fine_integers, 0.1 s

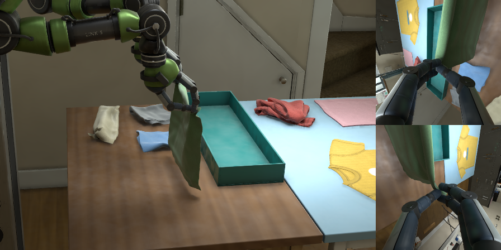R 400 -217 258, 67 0 -74, 74 0 67, 0, tips 0 -3 145, 12 9 148, -12 2 145. L 398 6 257, 67 0 -74, -74 0 -67, 0, tips 0 3 146, 12 -2 146, -12 -7 147. Base. Camera 127 -1543 788, 18 90 -39, 98 -18 4
39964,-21736,25758,17938,17932,6911,0,0,-287,14531,1152,900,14812,-1151,243,14546,39824,634,25680,-17987,17905,-6871,0,0,347,14552,1152,-235,14621,-1151,-729,14666,0,0,0

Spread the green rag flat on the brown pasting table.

40240,-21749,24146,18010,18008,6813,0,0,1046,13848,1152,-503,14238,-1151,-486,14198,40138,665,24077,-18069,17993,-6773,0,0,-1020,13857,1151,619,14178,-1152,363,14214,-6,-1,0
